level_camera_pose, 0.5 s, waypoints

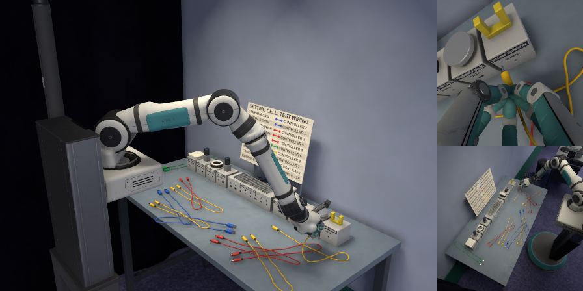R 364 835 1358, 49 70 53, -45 72 -53, 6, tips 0 -10 146, 9 -2 146, 9 10 147, -6 7 146, -10 -4 147. Base. Camera 1748, 0 34 94, 100 0 0
R591709590549570553455572447006t500500500i500500500m500500500r500500500l500500500 B500500500

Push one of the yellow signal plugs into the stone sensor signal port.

R595721590555569547448573455000t500504497i493502496m493493495r505495496l508504495
